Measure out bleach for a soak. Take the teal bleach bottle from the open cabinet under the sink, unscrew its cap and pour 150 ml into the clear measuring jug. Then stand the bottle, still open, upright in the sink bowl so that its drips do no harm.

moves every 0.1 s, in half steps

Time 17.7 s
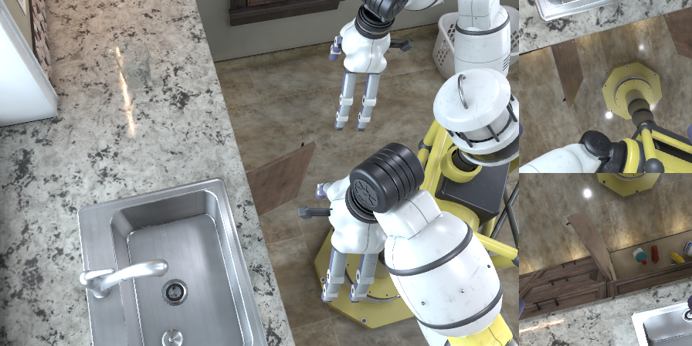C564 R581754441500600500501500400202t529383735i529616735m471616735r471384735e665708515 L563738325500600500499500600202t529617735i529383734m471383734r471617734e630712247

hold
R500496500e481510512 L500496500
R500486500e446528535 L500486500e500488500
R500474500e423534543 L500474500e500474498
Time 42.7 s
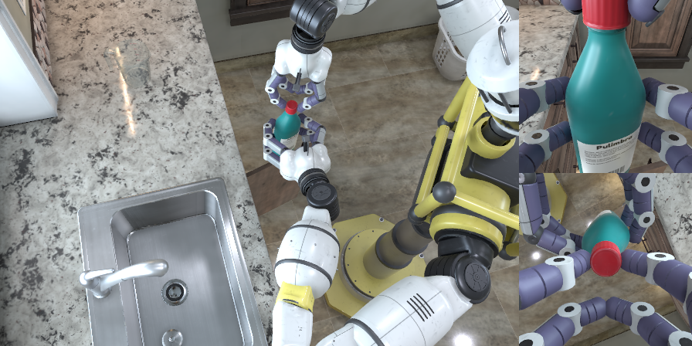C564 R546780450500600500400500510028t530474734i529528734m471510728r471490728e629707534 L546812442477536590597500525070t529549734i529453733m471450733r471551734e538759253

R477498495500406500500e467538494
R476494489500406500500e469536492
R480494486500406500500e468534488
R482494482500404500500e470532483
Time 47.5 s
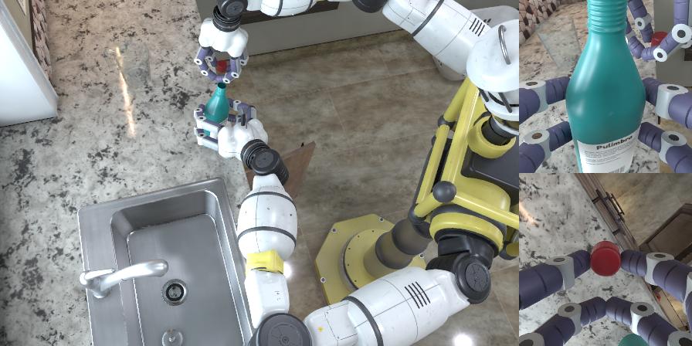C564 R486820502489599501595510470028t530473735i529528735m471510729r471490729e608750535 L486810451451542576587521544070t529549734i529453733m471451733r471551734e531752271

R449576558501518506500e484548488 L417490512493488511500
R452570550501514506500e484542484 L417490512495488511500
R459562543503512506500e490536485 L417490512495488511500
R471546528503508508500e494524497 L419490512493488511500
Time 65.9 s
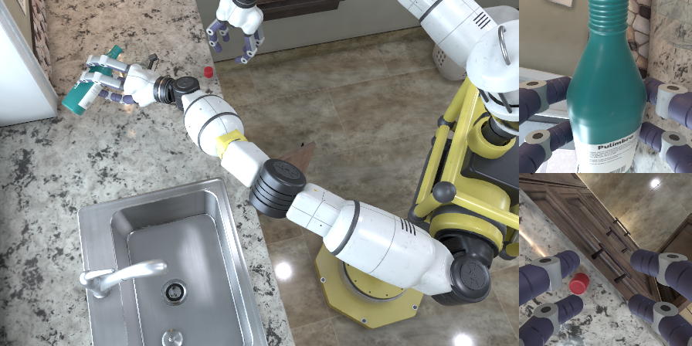C564 R498822531486599503589514457057t530459734i529541735m471540735r471459735e624751559 L387813483407521529527595519070t530549734i529454733m471452733r471552735e532763367

hold
hold
hold
hold
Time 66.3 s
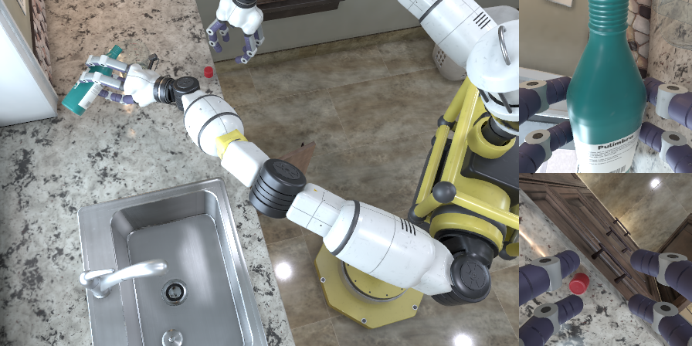C564 R498822531486599503589514457057t530459734i529541735m471540735r471459735e624751559 L387813483407521529527595519070t530549734i529454733m471452733r471552735e532763367

hold
hold
hold
hold
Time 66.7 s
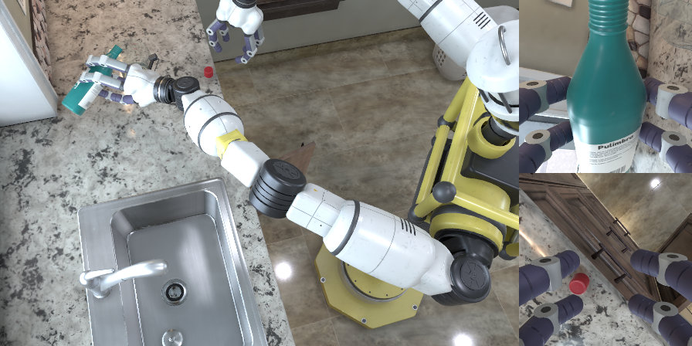C564 R498822531486599503589514457057t530459734i529541735m471540735r471459735e624751559 L387813483407521529527595519070t530549734i529454733m471452733r471552735e532763367

hold
hold
hold
hold
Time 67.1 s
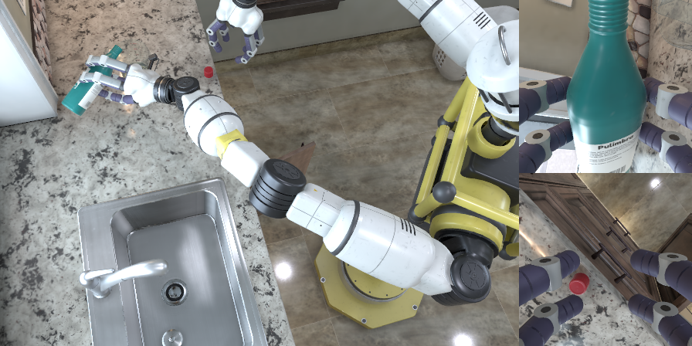C564 R498822531486599503589514457057t530459734i529541735m471540735r471459735e624751559 L387813483407521529527595519070t530549734i529454733m471452733r471552735e532763367

R498498498498502502500t500492500i500508500m500509500r500492500 L511494491500500500500
R491498495497506504500t500480500i500520500m500521500r500480500 L522492479504500498500
R487496491493510509500t500469500i500531500m500531500r500469500 L536488463509500493500e484450437
R482494488491514513500t500464500i500537500m500537500r500463500 L547486452513500488500e482442418
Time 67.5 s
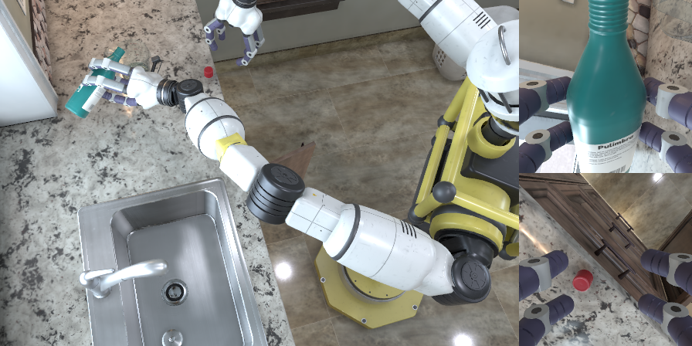C564 R496822529483599501587515453093t530440735i529558735m471558735r471442735e624751560 L391812479407522530529593523070t530549734i529454733m471452733r471552735e530757359

R480494488490516517500t500472500i500529500m500529500r500470500 L559484441516502486500e480438396
R476496485488518520500i500518499r500482499 L568482431518502484500
R474496483486520520500i500507499 L572480425520502483500
R474496485484520520500 L569484423520502482500
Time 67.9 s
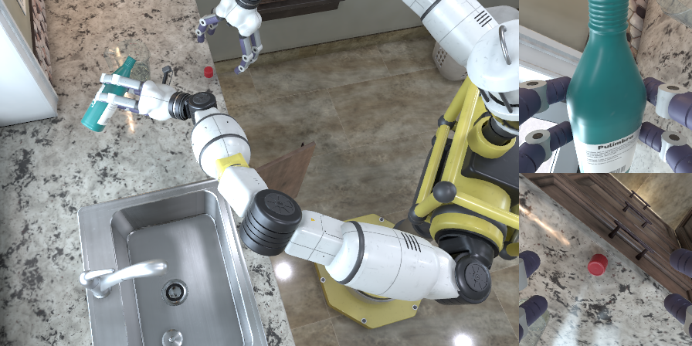C564 R491820526470595497577522440149t530413735i529587735m471587735r471413735e628753564 L405809465410527534539585536070t530549734i529454733m471451733r471552735e526746335

R472496485484520522500 L569486421520502482500
R474496485486520522500 L567484422520502482500e504474379
R474496483486522522500 L569486419520502482500e507482376
R474496485484522522500 L569488417520502482500e511492376
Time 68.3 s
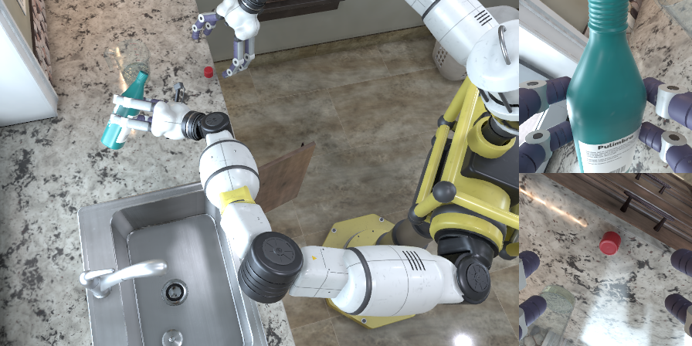C564 R484820523455589494562526426150t530412735i529588735m471587735r471412735e632756569 L421807448415533540550572548070t530549734i529454733m471451733r471552735e526742307

R474496485484520522500 L567490420520502483500e516498379
R474500485484520522500 L567492420520502483500e522504379
R474496483486520522500 L567492418520502484500e528510376
R476496483486520522500 L566494414520502482500e533514375
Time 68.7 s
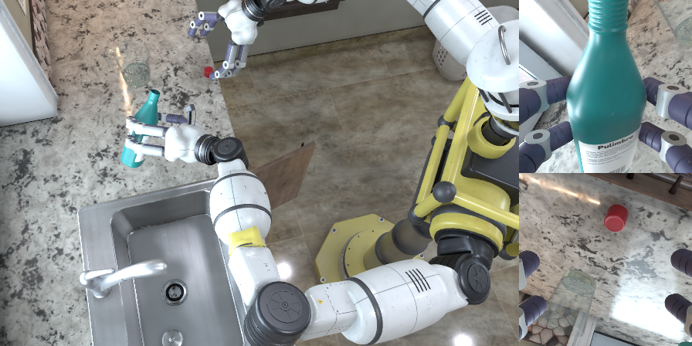C564 R477818520440580494545526414150t530412735i529588735m471587735r471412735e635759573 L435806430419536547559556558070t530549734i529454733m471451733r471552735e530744281

R474496483486520522500 L564494414522502481500e538518381
R474498485486520522500 L564494416522502483500e544524382
R474500483486520522500 L565498416520502484500e550530381
R474500483486520522500 L563500416520502483500e557536382
